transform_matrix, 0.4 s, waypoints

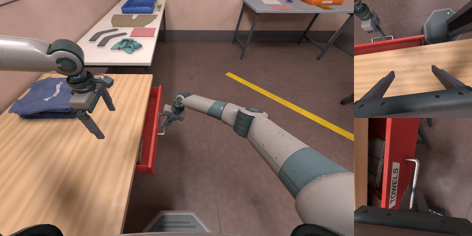R 680 81 693, 0 46 -89, 0 -89 -46, 14. L 484 278 991, 0 0 -100, -100 1 0, 128. Base. Head 0 50. Camera 133 1 1432, 64 0 -77, 0 -100 0
right matrix: 1.000 -0.004 -0.003 0.680 -0.003 -0.889 0.457 0.081 -0.005 -0.457 -0.889 0.693; gripper: 0.014
left matrix: -0.008 -1.000 0.001 0.484 -1.000 0.008 -0.002 0.278 0.002 -0.001 -1.000 0.991; gripper: 0.128
base: 0.000 0.000 0.000
head: -0.001 0.874

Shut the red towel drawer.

right matrix: 1.000 -0.005 0.003 0.682 -0.006 -0.882 0.472 0.125 0.000 -0.472 -0.882 0.695; gripper: 0.009
base: 0.000 0.000 -0.001
